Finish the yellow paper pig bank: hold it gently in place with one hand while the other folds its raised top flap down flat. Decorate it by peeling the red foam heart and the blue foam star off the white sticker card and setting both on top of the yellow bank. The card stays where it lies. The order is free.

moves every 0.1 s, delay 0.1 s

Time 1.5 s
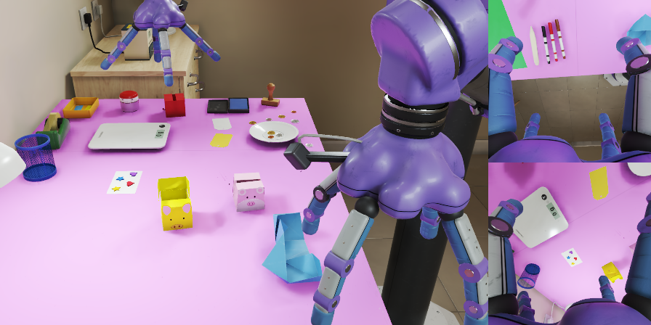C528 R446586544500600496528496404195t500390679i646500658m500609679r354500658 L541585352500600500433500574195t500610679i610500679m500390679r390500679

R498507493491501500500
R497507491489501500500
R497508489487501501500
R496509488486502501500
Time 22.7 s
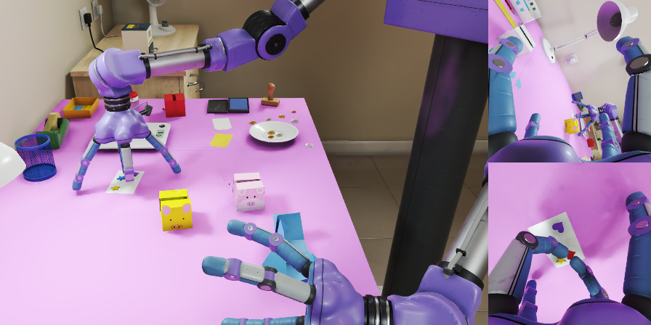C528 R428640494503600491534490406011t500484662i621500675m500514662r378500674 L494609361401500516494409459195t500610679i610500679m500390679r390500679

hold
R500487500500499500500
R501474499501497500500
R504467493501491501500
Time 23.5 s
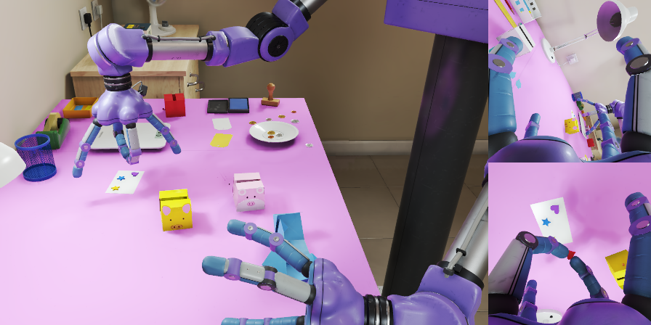C528 R433626487504600493556492418011t500484662i621500675m500514662r379500674 L494609361401500516494409459195t500610679i610500679m500390679r390500679

R517499476501481501500
R517501477501481501500
R517501476501481501500
R517500476501481501500
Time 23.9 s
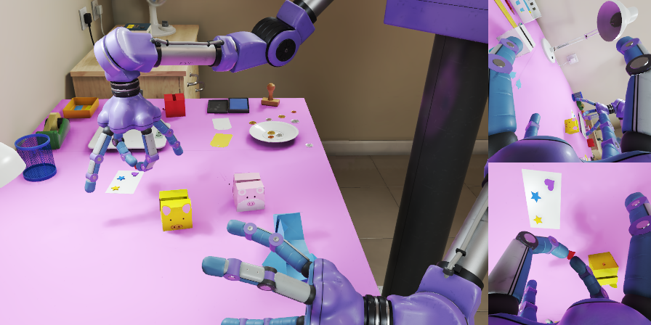C528 R440626477503600496577495437011t500484662i621500675m500514662r379500674 L494609361401500516494409459195t500610679i610500679m500390679r390500679

R517500476501481501500
R517500476501481501500
R517500476500482501500
R516500476500482501500
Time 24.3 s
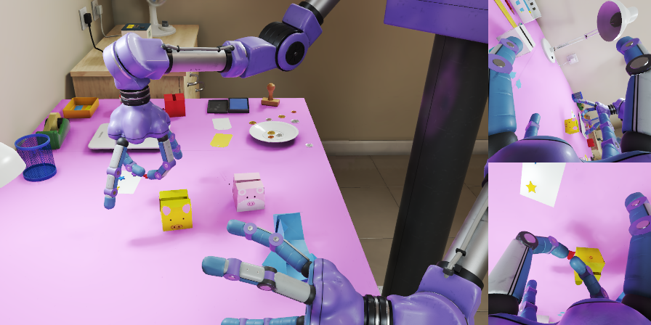C528 R447626467502600497592497460011t500484662i621500675m500514662r379500674 L494609361401500516494409459195t500610679i610500679m500390679r390500679

R517501477501481501500
R518500477501481501500
R517500477501481501500
R516501477501482501500
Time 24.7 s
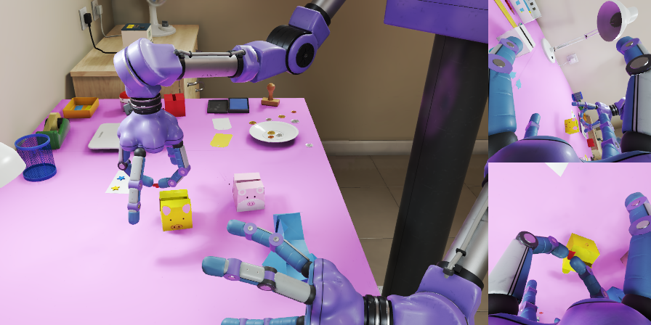C528 R454626457502600499599498487011t500484662i621500675m500514662r379500674 L494609361401500516494409459195t500610679i610500679m500390679r390500679

R515502478501483501500
R512502483500487501500
R508502488500491501500
R505502494500495501500
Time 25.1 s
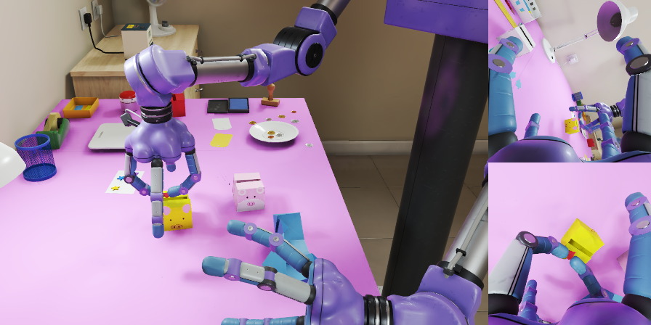C528 R459627450500600500600500507011t500484662i621500675m500514662r379500674 L494609361401500516494409459195t500610679i610500679m500390679r390500679

hold
hold
hold
R500504500
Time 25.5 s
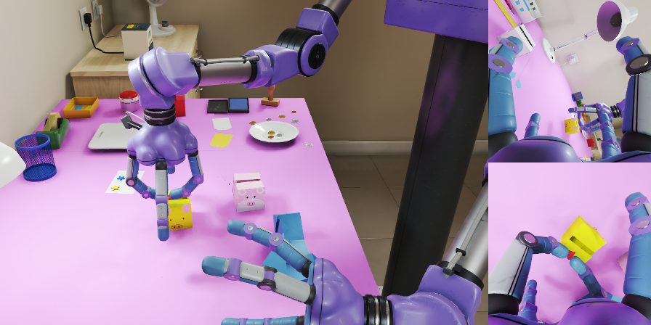C528 R460627450500600500600500509011t500484662i621500675m500514662r379500674 L494609361401500516494409459195t500610679i610500679m500390679r390500679

R500508500
R500509500
R499507501
R499506501
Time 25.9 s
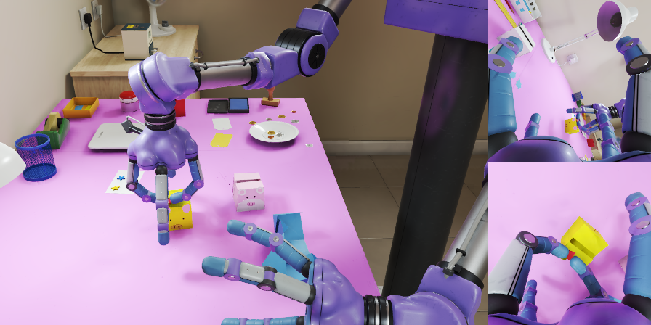C528 R460630450500600500600500509011t500484662i621500675m500514662r379500674 L494609361401500516494409459195t500610679i610500679m500390679r390500679

R500505500
hold
hold
R500501500
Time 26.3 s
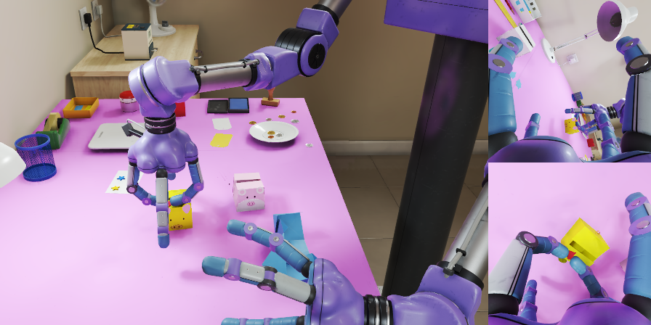C528 R460631450500600500600500509011t500484662i621500675m500514662r379500674 L494609361401500516494409459195t500610679i610500679m500390679r390500679

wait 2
Rt500501499m500498499
Rt500500501m500500501
Rt500498500m500502500
Rt500497500m500503500
Rm500503500
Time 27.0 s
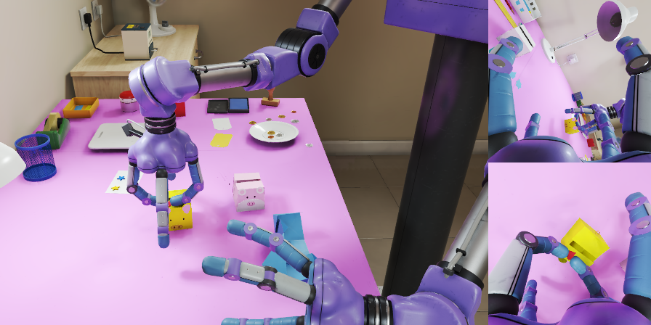C528 R460631450500600500600500509012t500483662i621500675m500515662r379500674 L494609361401500516494409459195t500610679i610500679m500390679r390500679

Rt500498500
hold
Rm500502501
hold
Rt500501500
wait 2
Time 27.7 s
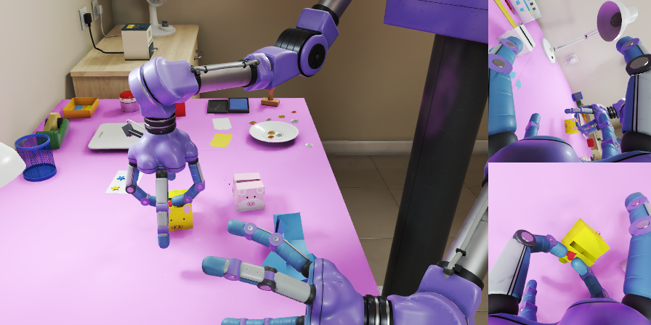C528 R460631450500600500600500509016t500481662i621500675m500517662r379500674 L494609361401500516494409459195t500610679i610500679m500390679r390500679

R498493503500503500500t500495500i504500498m500508500r496500498
R494486508500507500500t500494501i514500491m500510501r486500491
R487486518500512500500i516500490m500507501r484500490
R481492526500515500500i516500489m500502501r484500489
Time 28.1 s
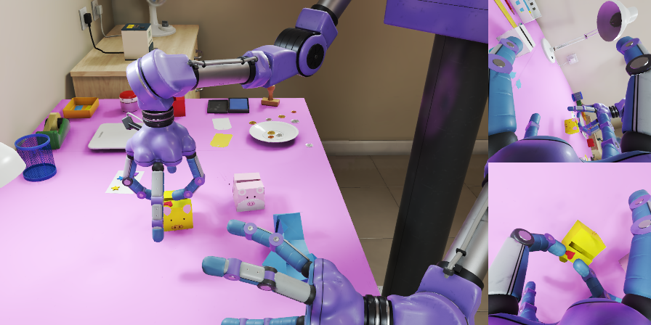C528 R457627453499600500600501499030t500476663i632500668m500525662r368500668 L494609361401500516494409459195t500610679i610500679m500390679r390500679

R476497532500517500500i512500491r488500491
R474499535500518500500i509500493r492500493
R473500536500519499500r495500495
R473500536500519499500r497500497
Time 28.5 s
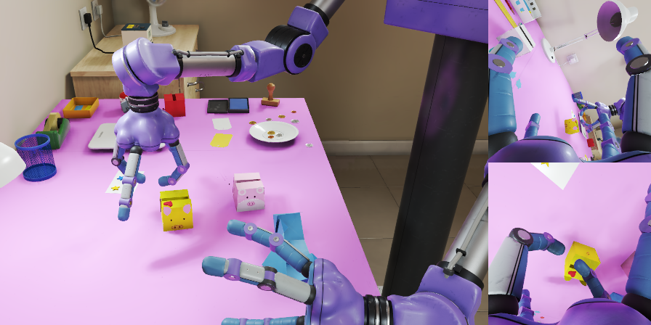C528 R447626467500600500596500473030t500476663i645500658m500525663r356500659 L494609361401500516494409459195t500610679i610500679m500390679r390500679

R473500536500519500500i501500499
R473500536500519501500
R473500536500519500500r499500500
R473500536500518500500
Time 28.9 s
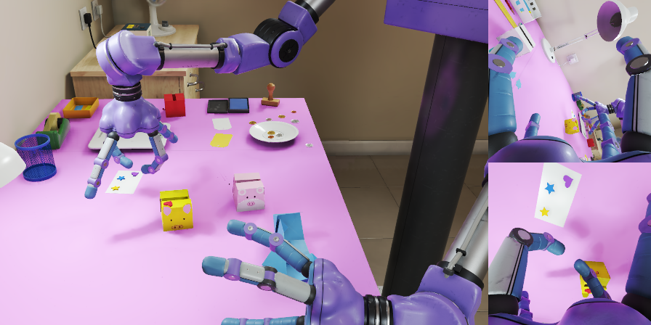C528 R435626482500600500585500447030t500476663i646500658m500525663r354500657 L494609361401500516494409459195t500610679i610500679m500390679r390500679

R473502536500518500500
R473506536500518501500
R476515532500516501500
R481525526500513500500
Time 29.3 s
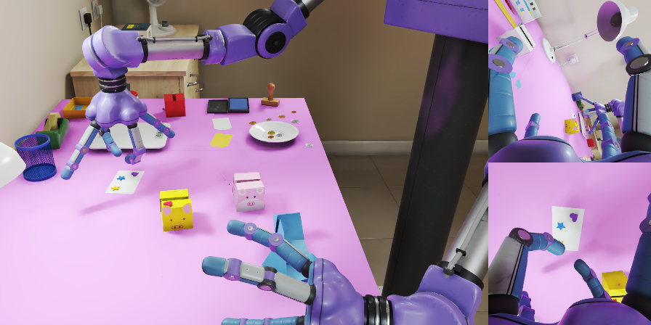C528 R424629497500600500569500427030t500476663i646500657m500525663r354500657 L494609361401500516494409459195t500610679i610500679m500390679r390500679

R489528515501508500500
R495524506
R500514500500501501500
R500505500
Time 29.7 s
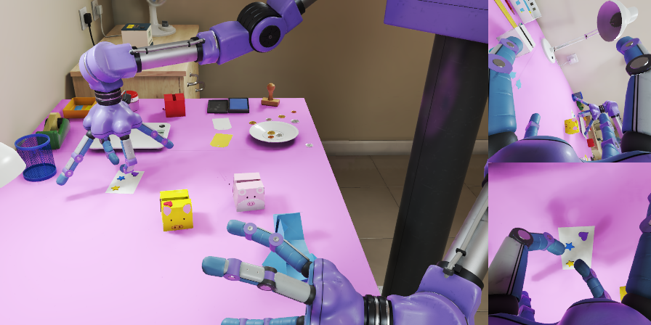C528 R421639501501600500563500422030t500476663i646500657m500525663r354500658 L494609361401500516494409459195t500610679i610500679m500390679r390500679

hold
hold
hold
R500507499
R500513499
